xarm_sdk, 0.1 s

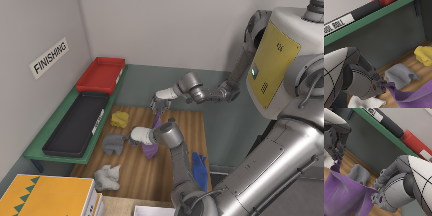R 482 -103 253, 17 0 -99, 98 5 17, 0, tips 18 45 132, 24 61 135, 7 61 134, -11 56 131. L 563 43 200, 21 -25 -94, -96 15 -25, 0, tips 18 -46 135, 27 -53 136, 6 -51 135, -11 -52 131. Base. Camera 437 574 885, 3 -75 -66, -100 -8 4
right.set_servo_cartesian([482.1, -103.2, 253.0, 170.2, 0.3, 93.0])
right.set_gripper_position(0)
right.move_thumb(17.9, 45.4, 132.2)
right.move_index(24.0, 60.7, 134.6)
right.move_middle(6.9, 60.5, 134.1)
right.move_ring(-11.1, 56.4, 131.3)
left.set_servo_cartesian([562.8, 42.8, 200.0, -165.2, -12.3, -101.9])
left.set_gripper_position(0)
left.move_thumb(17.7, -45.9, 134.7)
left.move_index(26.7, -53.5, 135.5)
left.move_middle(6.5, -50.9, 135.4)
left.move_ring(-11.0, -51.7, 131.4)
base.move(0.0, 0.0, 0.0)

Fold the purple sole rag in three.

right.set_servo_cartesian([482.2, -103.0, 253.0, 170.2, 0.3, 92.9])
right.move_thumb(17.9, 55.4, 128.3)
right.move_index(22.9, 52.4, 131.5)
right.move_middle(6.7, 57.7, 132.9)
right.move_ring(-11.1, 57.2, 131.3)
left.set_servo_cartesian([562.8, 42.7, 200.0, -165.2, -12.3, -101.9])
left.move_thumb(19.7, -64.9, 127.7)
left.move_index(22.5, -42.2, 130.8)
left.move_middle(6.0, -45.9, 132.8)
